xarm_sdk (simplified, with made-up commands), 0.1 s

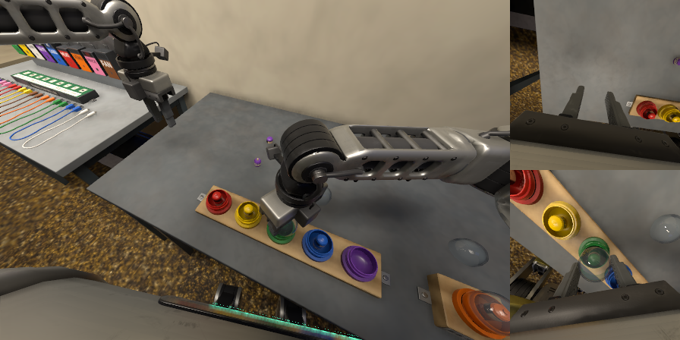R 273 -25 76, 0 0 -100, 71 -71 0, 55. L 470 330 157, 0 0 -100, -30 -95 0, 40. Base. Head 10 51. Camera 115 14 431, 62 11 -77, 18 -98 0
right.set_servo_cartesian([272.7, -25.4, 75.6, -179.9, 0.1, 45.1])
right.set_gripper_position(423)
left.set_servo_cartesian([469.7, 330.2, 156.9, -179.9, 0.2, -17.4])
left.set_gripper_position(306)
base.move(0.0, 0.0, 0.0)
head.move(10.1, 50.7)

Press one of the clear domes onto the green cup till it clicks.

right.set_servo_cartesian([274.5, -24.1, 61.6, -179.9, 0.0, 45.2])
right.set_gripper_position(380)
left.set_servo_cartesian([469.5, 330.2, 156.9, -179.9, 0.2, -17.4])
base.move(0.0, -0.1, 0.0)
head.move(9.9, 50.6)
